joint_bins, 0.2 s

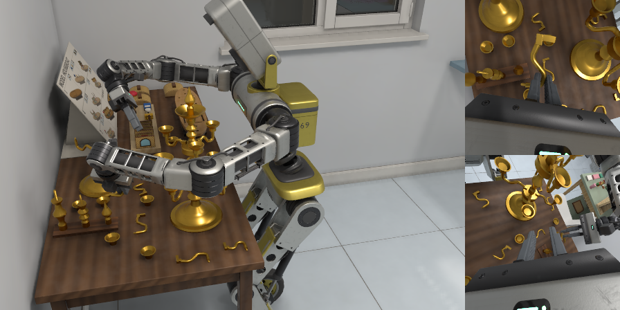R joints 92 33 -74 80 -48 86 -118, 447 -39 1068, -31 67 -68, 28 74 60, 28. L joints 88 35 -84 69 -62 86 -84, 515 130 945, -19 -49 -85, -89 45 -6, 10. Torso joints 362. Base. Camera 484 1371 1743, -21 -84 -50, -97 25 -1

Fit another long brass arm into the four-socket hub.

128 128 128 128 128 128 128 65 121 124 143 130 137 126 84 0 128 128 128 128
